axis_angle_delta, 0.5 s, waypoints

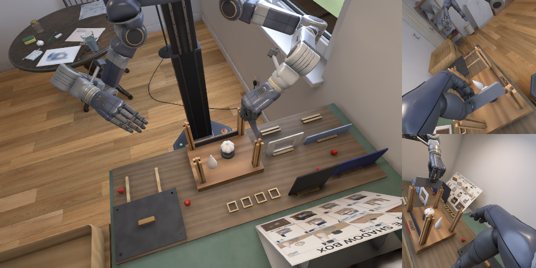R 410 -275 1157, 13 39 -91, 78 53 34, 96, tips 15 -12 123, 21 106 124, 4 106 125, -13 107 122, -28 104 102. L 500 106 1108, -2 -6 -100, 1 100 -6, 0, tips 15 -40 124, 24 -55 125, 7 -55 125, -10 -43 56, -22 -42 51. Base. Camera 953 -127 1708, -59 7 -80, 27 95 -12

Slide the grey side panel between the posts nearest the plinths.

right position: 0.0 0.0 0.0
left position: 0.0 -0.1 -11.1; rotation: -0.93 0.37 0.00 0.5; gripper: 0.0; thumb: 0.2 -1.3 -0.4; index: -0.2 0.8 -0.3; middle: -0.1 0.6 -0.3; ring: 0.0 0.0 0.0; little: 0.0 0.0 0.0
base: 0.0 0.0 0.0
